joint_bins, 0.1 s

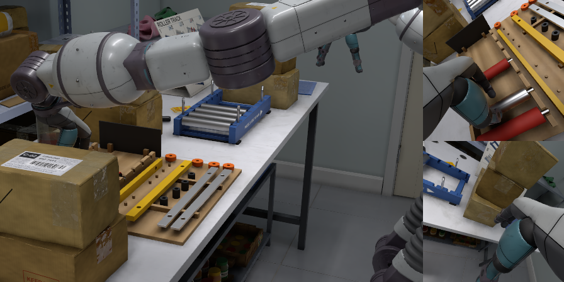R joints -19 22 52 137 44 -81 5, 304 -562 167, 0 0 -100, 94 -34 0, 119, tips 21 -14 152, 30 130 154, 6 130 155. L joints 82 40 -73 51 101 -76 -89, 804 382 64, 1 20 -98, 4 98 20, 14, tips 21 -34 153, 23 -83 154, 9 -54 92. Torso joints 516. Base. Camera 146 1513 617, 26 -90 -34, -96 -29 3

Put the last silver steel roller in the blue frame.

128 128 128 128 128 128 128 255 128 128 128 128 128 128 128 128 128 127 127 128 125 128 128 126 25 128 128 128 128 128 128 128 128 128 128 128 128 128
